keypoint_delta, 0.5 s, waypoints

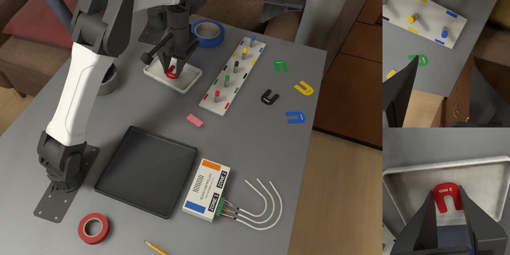R -44 659 637, 0 100 -2, -88 1 48, 37. L 223 543 774, 0 100 -4, 28 4 96, 75. Camera 675, 2 83 56, 100 -2 0

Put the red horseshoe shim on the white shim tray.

R500499500513500493487500507 L500500500
